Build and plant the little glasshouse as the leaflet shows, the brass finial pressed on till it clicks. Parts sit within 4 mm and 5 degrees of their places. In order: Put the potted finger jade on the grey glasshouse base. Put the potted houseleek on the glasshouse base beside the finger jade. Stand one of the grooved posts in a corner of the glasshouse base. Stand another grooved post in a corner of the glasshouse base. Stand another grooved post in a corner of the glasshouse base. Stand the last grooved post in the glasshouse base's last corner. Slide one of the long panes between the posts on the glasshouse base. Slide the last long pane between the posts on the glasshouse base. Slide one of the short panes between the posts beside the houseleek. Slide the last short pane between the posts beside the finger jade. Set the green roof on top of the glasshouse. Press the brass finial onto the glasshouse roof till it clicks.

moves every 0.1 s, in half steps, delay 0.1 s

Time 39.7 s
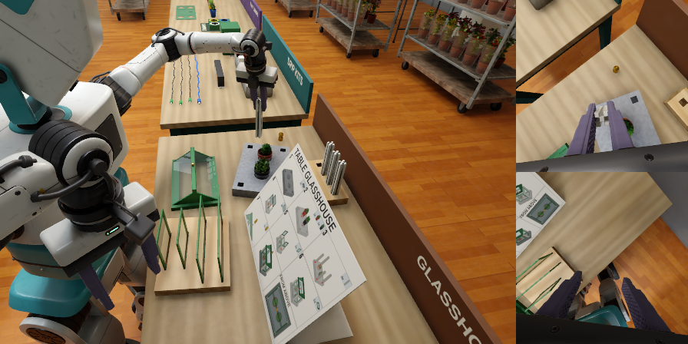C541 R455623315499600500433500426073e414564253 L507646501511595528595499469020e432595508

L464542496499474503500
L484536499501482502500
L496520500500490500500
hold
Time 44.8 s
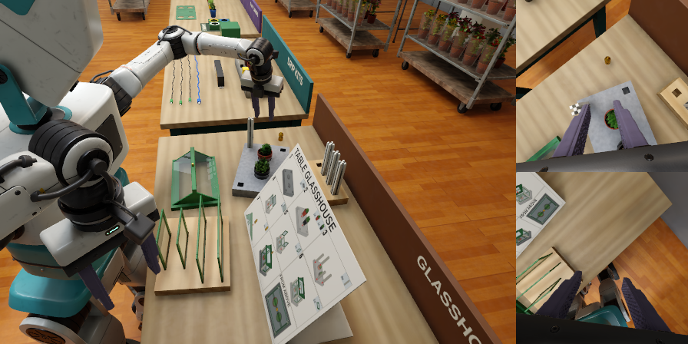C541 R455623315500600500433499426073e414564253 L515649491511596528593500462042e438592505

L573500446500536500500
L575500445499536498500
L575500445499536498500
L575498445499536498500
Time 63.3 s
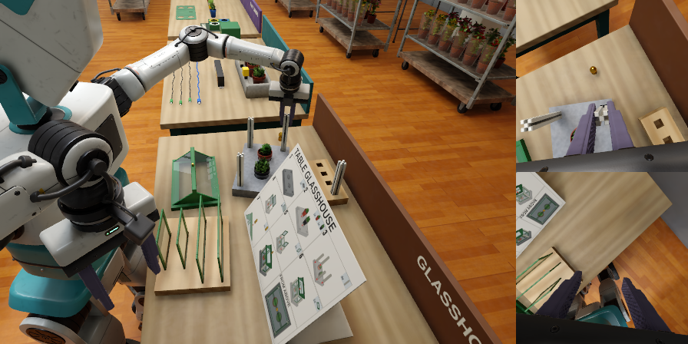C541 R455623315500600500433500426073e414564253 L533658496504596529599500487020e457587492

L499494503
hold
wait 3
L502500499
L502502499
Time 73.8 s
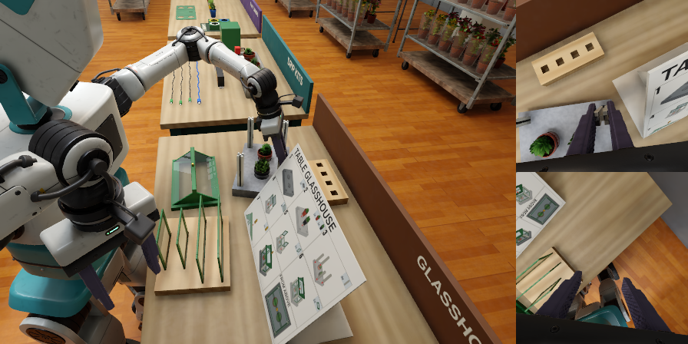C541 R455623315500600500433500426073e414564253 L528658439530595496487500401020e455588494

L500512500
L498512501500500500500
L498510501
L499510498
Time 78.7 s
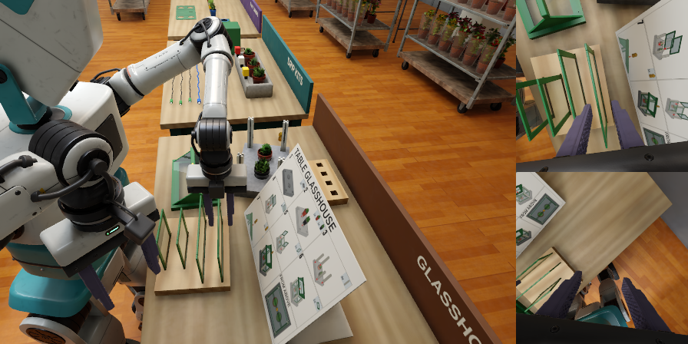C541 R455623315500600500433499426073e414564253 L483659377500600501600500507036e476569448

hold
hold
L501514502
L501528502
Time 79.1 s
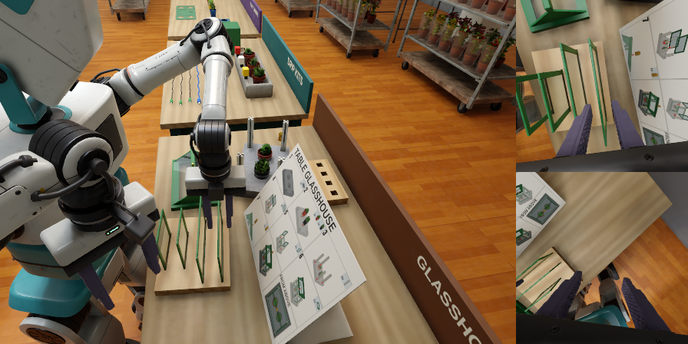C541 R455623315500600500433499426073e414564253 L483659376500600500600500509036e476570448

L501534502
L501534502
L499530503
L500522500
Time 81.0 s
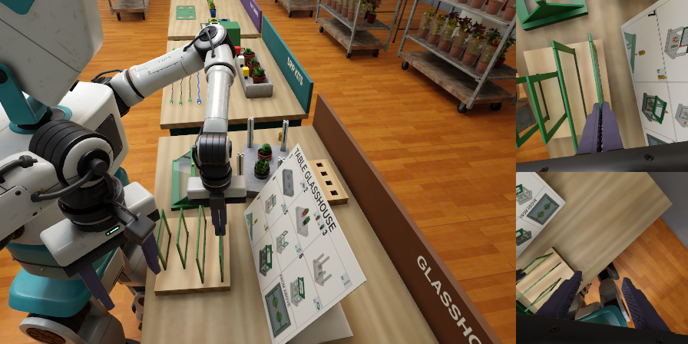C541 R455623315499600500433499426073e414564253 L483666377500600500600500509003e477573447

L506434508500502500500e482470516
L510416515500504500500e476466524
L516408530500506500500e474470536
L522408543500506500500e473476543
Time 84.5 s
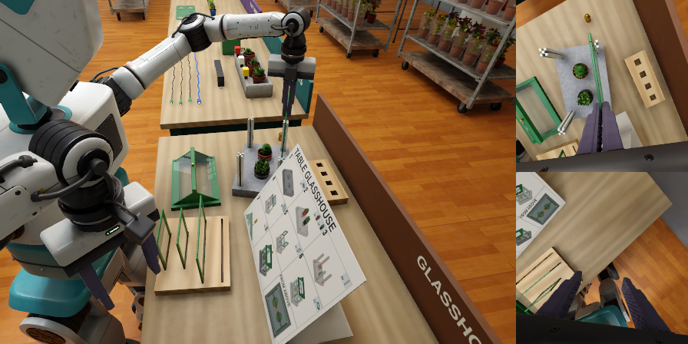C541 R455623315500600500433500426073e414564253 L528629462500600500599500487003e459578486

L500510500
L500506500
hold
hold
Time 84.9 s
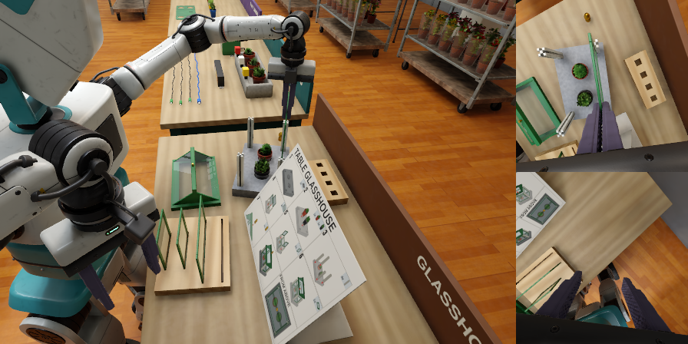C541 R455623315500600500433499426073e414564253 L528631462500600500599500487003e459578487

L500518500
L500536500
L500546500
L500548500
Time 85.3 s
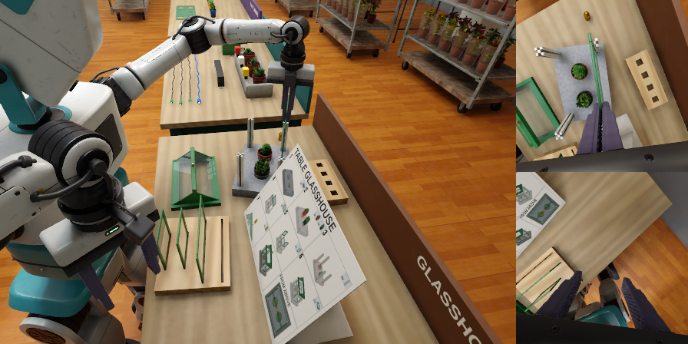C541 R455623315500600500433500426073e414564253 L528635462500600500599500487003e459580488

L500552500
L500552500
L500550500
L500550500
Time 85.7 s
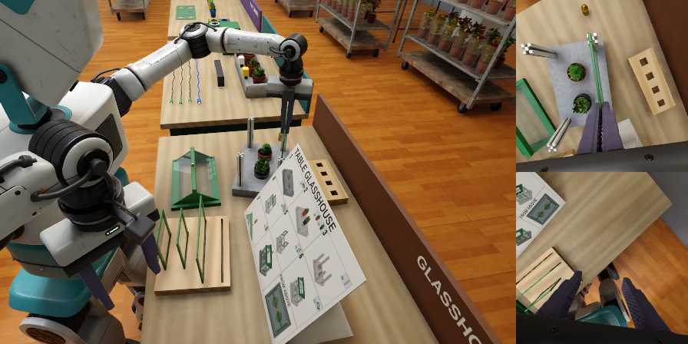C541 R455623315500600500433500426073e414564253 L528646462500600500599500487003e459584490

L500552500
L500550500e499510503
L500540500
L499528498500500500519
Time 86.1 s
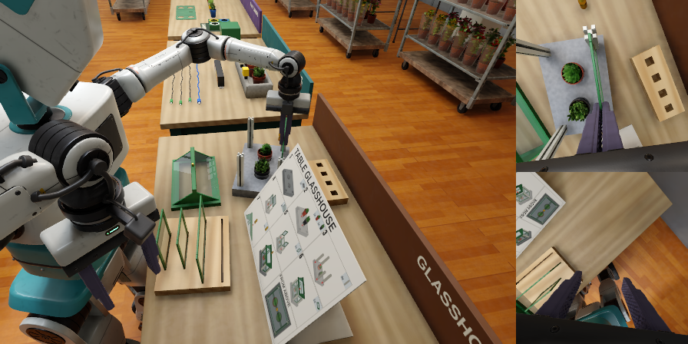C541 R455623315500600500433500426073e414564253 L528657462500600500599500487003e459588491

L500518500
hold
hold
hold
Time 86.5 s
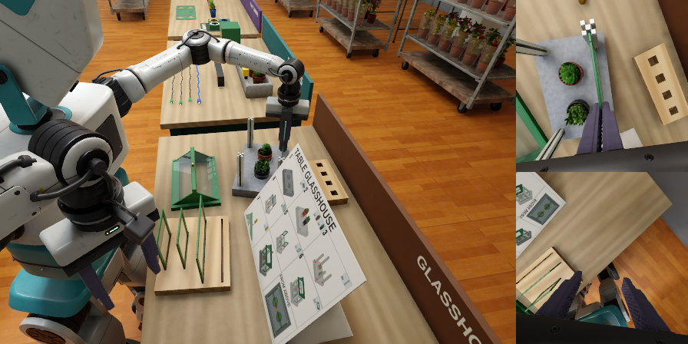C541 R455623315500600500433500426073e414564253 L528661462500600500599500487003e459589491

hold
hold
hold
hold
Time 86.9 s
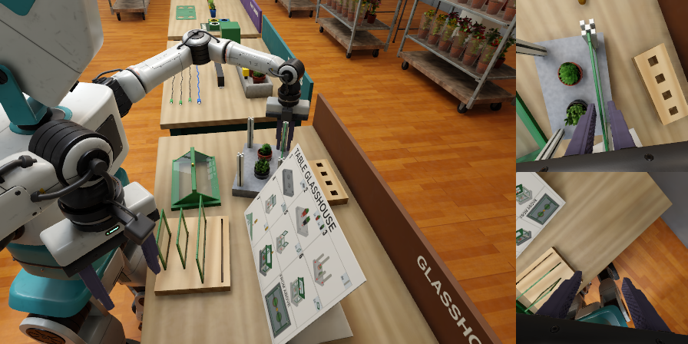C541 R455623315500600500433500426073e414564253 L528661462500600500599500487022e459589490

hold
hold
hold
L500496500
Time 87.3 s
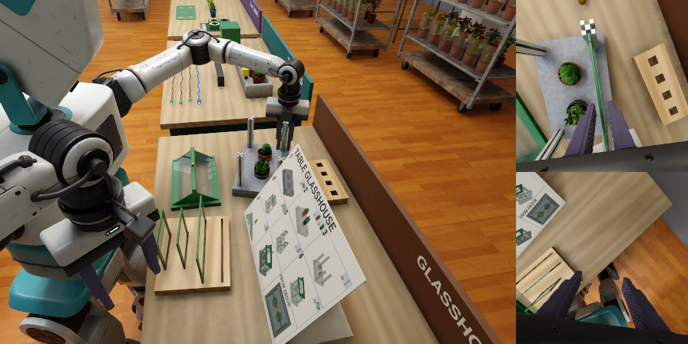C541 R455623315500600500433500426073e414564253 L528661462500600500599500487022e459589490

L500482500
L500464500
L499452498
L496448493500500500512
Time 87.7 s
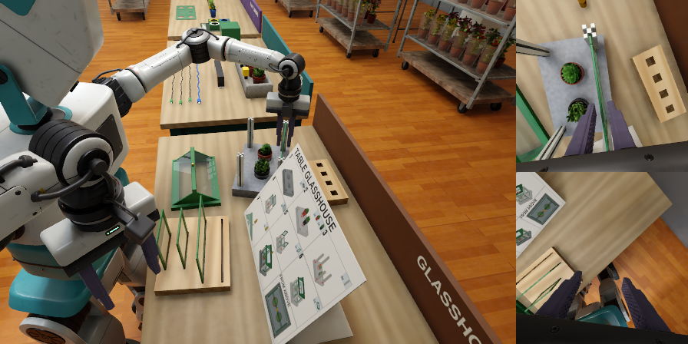C541 R455623315500600500433499426073e414564253 L528656462500600500599500488022e459588490

L484448474
L471452450
L459464426
L455480413498498501500e502478490
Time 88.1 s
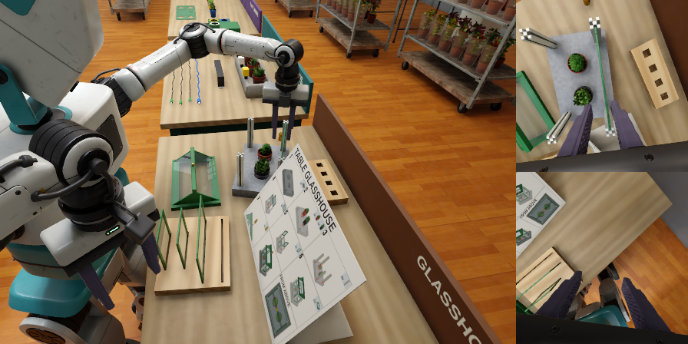C541 R455623315500600500433499426073e414564253 L524646454500600500599500488034e458584490

L451492411
L450500409500498500500
L449504407500498500500
L449506407
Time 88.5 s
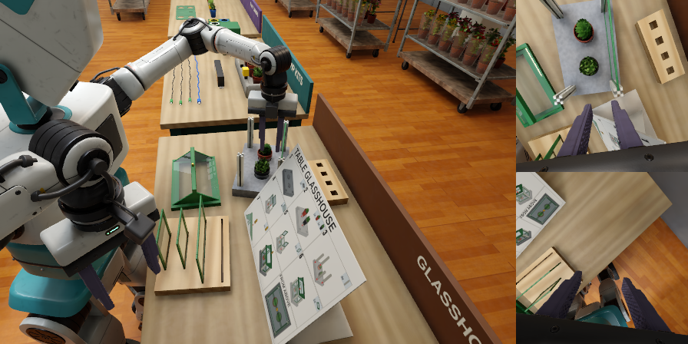C541 R455623315499600500433499426073e414564253 L514644434501600500599499489034e460580487

L450506409e520480465
L452506408498498501500
L452506408
L450506409
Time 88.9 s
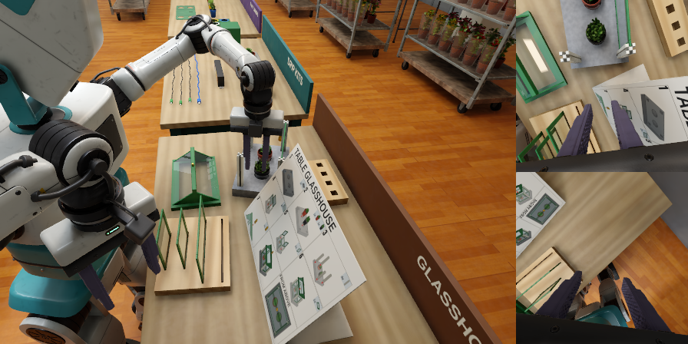C541 R455623315499600500433499426073e414564253 L504645414500600500600500490034e464576479

L451510411498498501500
L454516416e524484442
L464526435e519490454
L478530457
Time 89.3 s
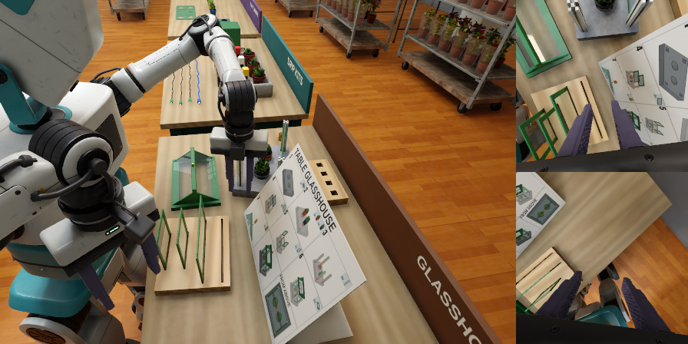C541 R455623315500600500433499426073e414564253 L494648395500600500600500491034e471573467

L490520481
L497508495
hold
hold
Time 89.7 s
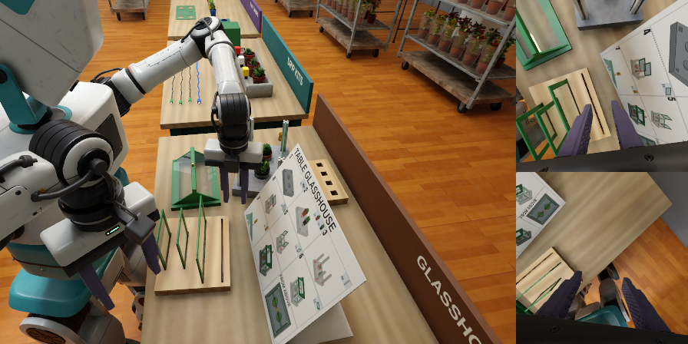C541 R455623315500600500433499426073e414564253 L492652391500600500600500491034e473573463

B500500501
B496500511
B490500529
R499498503 L497498504 B485499544
B484499549
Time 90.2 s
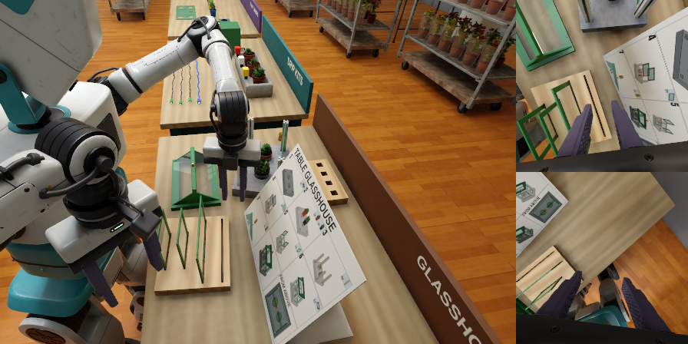C541 R456623317499600500436500423073e417564254 L490652395500600500600500495034e468573466

B487500542
B492500525
hold
R501502497 L503500496
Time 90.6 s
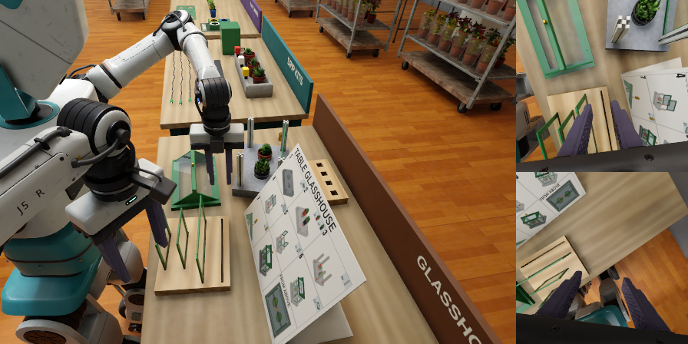C541 R456623327500600499446499416073e426564259 L481652408500600499600500507034e450573476

hold
R500500500
hold
hold
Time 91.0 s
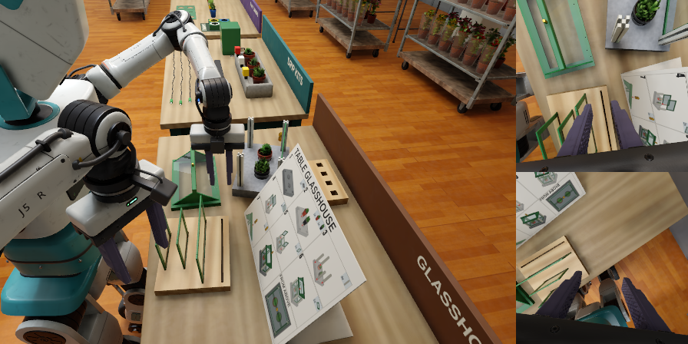C541 R457623327500600500446499416073e426564259 L481652408500600500600500507034e451573476

hold
L493502483
L487502462
L479504439
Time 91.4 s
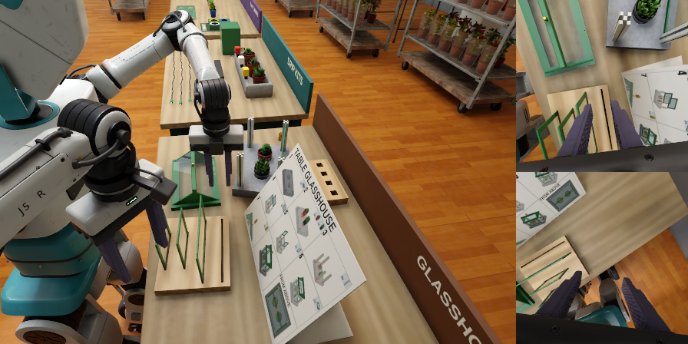C541 R457623327500600500446499416073e426564259 L480652405500600500600500507034e451573475

L474506424500498500500
L469508415
L470508412500498500500e520488422
L472514420500498500500
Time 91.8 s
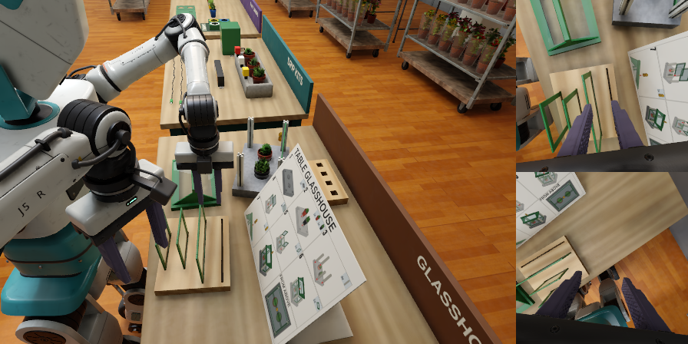C541 R457623327500600500446499416073e426564259 L475653388500600500600500508034e457571462

L476520433
L484524456
L492522477
L498514492498498501500
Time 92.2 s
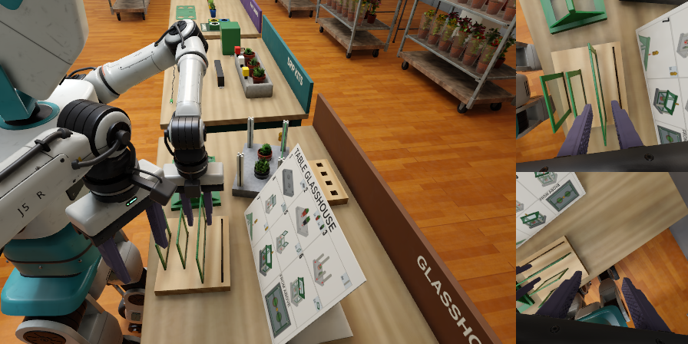C541 R457623327500600500446499416073e426564259 L471657376500600501600500509034e460571448

hold
hold
hold
L500514500
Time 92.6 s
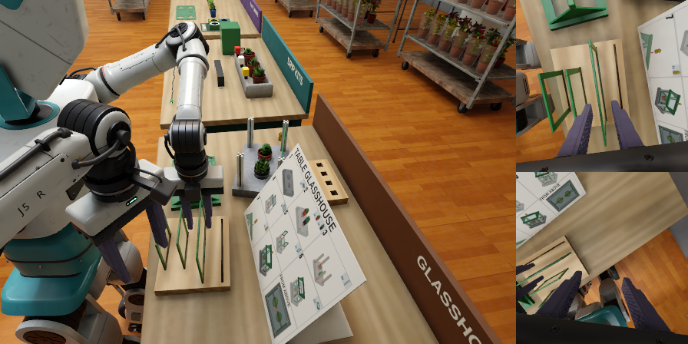C541 R457623327500600500446500416073e426564259 L471659375500600500600500510034e461572447

L500530500499502498500
L501536502
L500534500
L500530500
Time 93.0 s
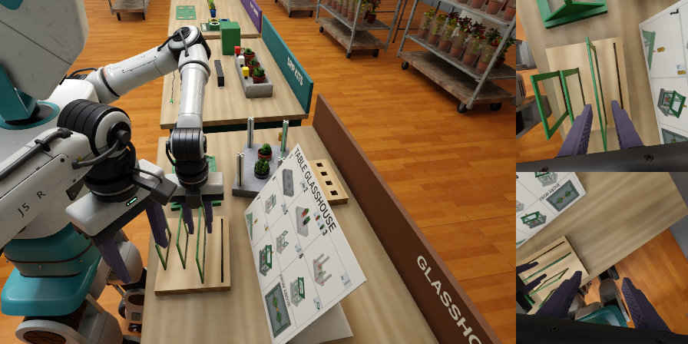C541 R457623327500600500446500416073e426564259 L471664375500600500600500509034e462574447

L500524500
L500512500
hold
hold
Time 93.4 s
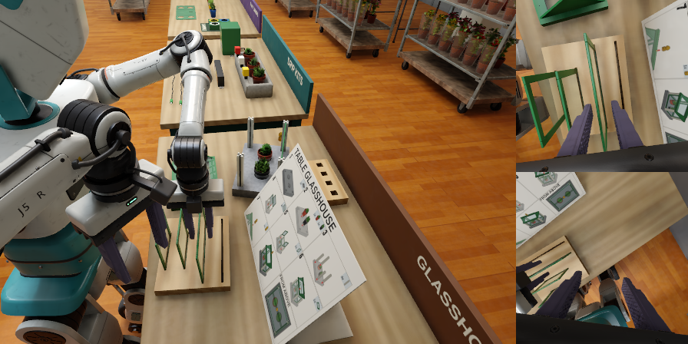C541 R457623327500600500446500416073e426564259 L471669375500600500600500509034e463577446

L500500500500500500466
hold
L500502500
hold
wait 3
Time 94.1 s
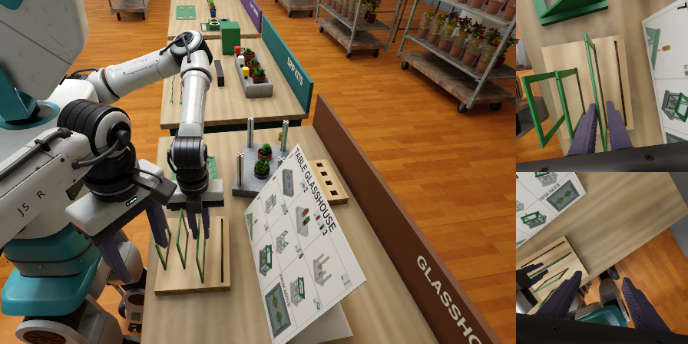C541 R457623327500600500446500416073e426564259 L471669375500600500600500509007e463577446

hold
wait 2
L500484500
L500468500
L502458504
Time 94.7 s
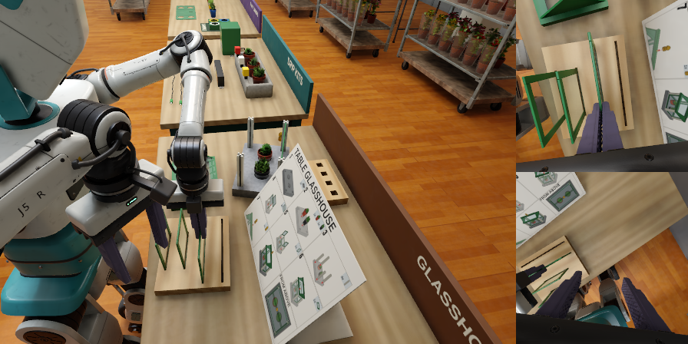C541 R457623327500600500446499416073e426564259 L471668375500600500600500509003e463577446

L503452510
L503444532503504501500e482470534
L505438556e474468559
L506438576500506500500e469476579
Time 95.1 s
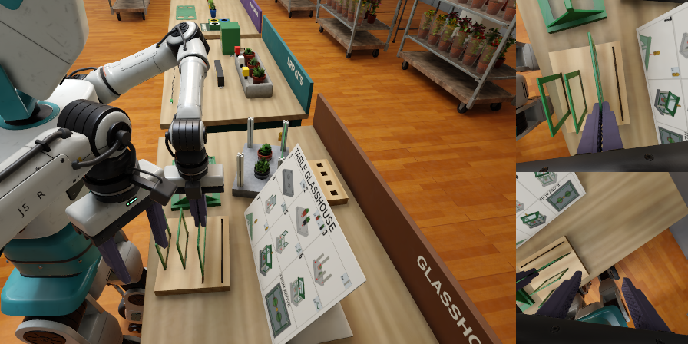C541 R457623327500600500446500416073e426564259 L471657379500600500600500508003e460572451

L507440587500506500500e464484587
L509440590501506502500e460488584
L509442590501506502500
L511446591503506501500
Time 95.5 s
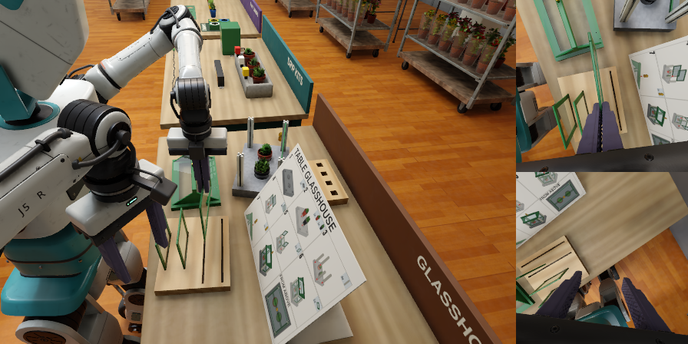C541 R457623327500600500446500416073e426564259 L472644396500600499600500503003e452568469

L515450594503506501500
L521452595503506501500
L525456595502506499500e455508557
L530462597502506499500e459512551
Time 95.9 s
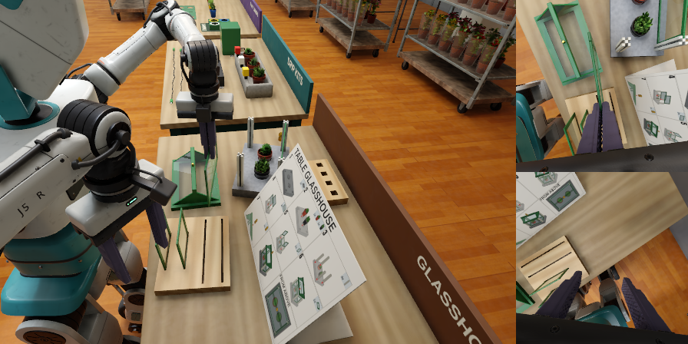C541 R457623327500600500446500416073e426564259 L475633417500600500600500498003e442569484

L535468597501506502500e466516543
L541474596501506502500e473518534
L547480595502506499500e480518526
L549486594502506499500e485514519
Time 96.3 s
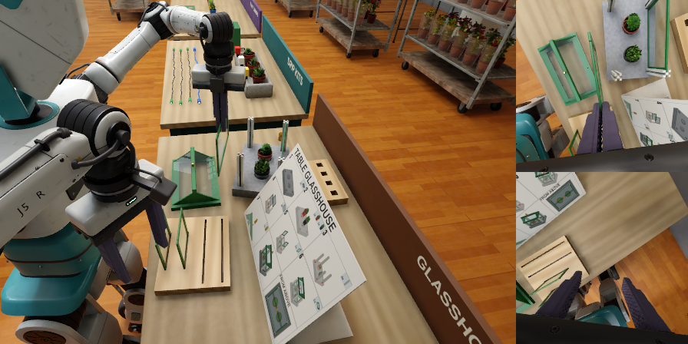C541 R457623327500600500446500416073e426564259 L482626438500600499600500494003e433572494

L551490593502506499500
L550496587502506499500
L545506578
L533516555502502499500
